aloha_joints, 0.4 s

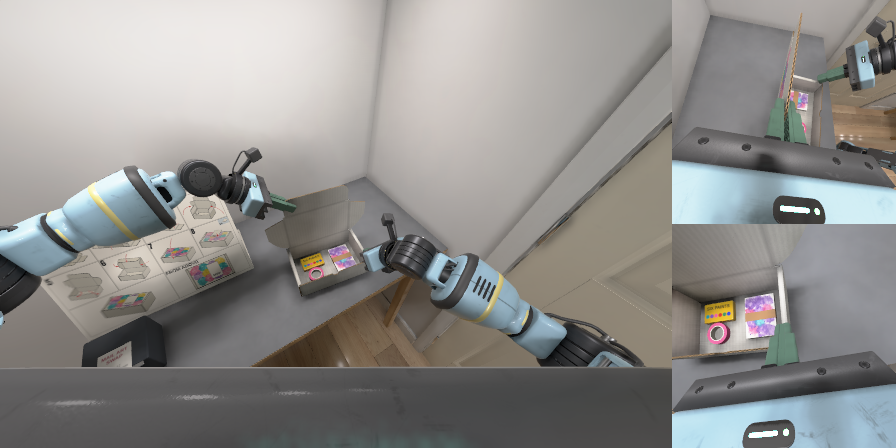R joints 47 31 -55 109 24 -66 33, 506 -93 87, 59 30 -74, 46 -89 0, 0. L joints 83 47 -75 96 98 -45 -28, 550 118 228, 29 -71 -64, -92 -39 1, 3. Torso joints 495. Base. Head 0 47. Camera 123 0 619, 68 0 -73, 0 -100 0
[1.449, 0.815, -1.312, 1.684, 1.713, -0.784, -0.484, 0.03, 0.820, 0.548, -0.962, 1.906, 0.415, -1.147, 0.584, 0.00, 0.495, 0.000, 0.000, 0.000, -0.001, 0.821]

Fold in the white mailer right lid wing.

[1.467, 0.864, -1.395, 1.858, 1.301, -0.646, -0.296, 0.00, 0.807, 0.543, -0.967, 1.883, 0.403, -1.122, 0.580, 0.00, 0.495, 0.000, 0.000, 0.000, -0.001, 0.821]
